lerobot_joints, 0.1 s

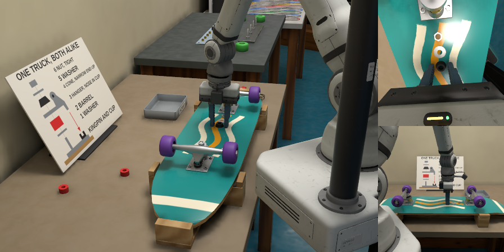R joints -18 31 124 0 24 58, 466 135 904, 1 0 -100, -64 -77 0, 31. Torso joints 553. Base. Camera -651 718 1489, 83 -36 -43, -41 -91 -3
{"j1.pos": -18.4, "j2.pos": 30.8, "j3.pos": 124.4, "j4.pos": -0.1, "j5.pos": 24.5, "j6.pos": 58.4, "grip.pos": 28, "t1.pos": 553.1, "forward.pos": 0.0, "left.pos": 0.0, "turn_left.pos": 0.0}

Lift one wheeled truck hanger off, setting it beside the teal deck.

{"j1.pos": -18.4, "j2.pos": 30.6, "j3.pos": 124.4, "j4.pos": -0.1, "j5.pos": 24.7, "j6.pos": 58.4, "grip.pos": 34, "t1.pos": 553.1, "forward.pos": -0.1, "left.pos": 0.0, "turn_left.pos": 0.0}
